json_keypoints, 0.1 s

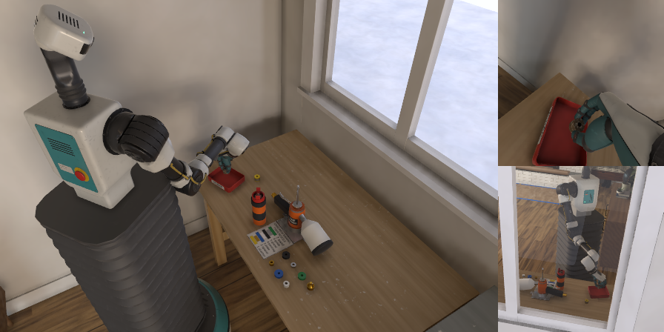R 510 -87 75, -1 0 -100, 50 86 0, 17, tips 15 30 124, 24 63 126, 6 62 125, -10 43 56, -22 41 51. Base. Camera -555 -799 1213, 65 36 -66, 45 -89 -5
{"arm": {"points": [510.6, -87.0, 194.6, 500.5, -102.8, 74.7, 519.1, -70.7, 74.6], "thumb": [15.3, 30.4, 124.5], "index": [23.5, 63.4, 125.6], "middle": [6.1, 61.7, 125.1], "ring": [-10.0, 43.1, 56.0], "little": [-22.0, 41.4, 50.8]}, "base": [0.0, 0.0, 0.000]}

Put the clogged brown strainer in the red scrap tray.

{"arm": {"points": [510.8, -85.5, 181.1, 504.5, -95.5, 61.1, 515.6, -75.9, 61.0], "thumb": [16.2, 44.3, 120.5], "index": [22.8, 55.3, 123.5], "middle": [6.0, 56.1, 123.0], "ring": [-10.1, 43.3, 55.9], "little": [-21.7, 41.4, 50.7]}, "base": [-0.2, -0.1, 0.000]}
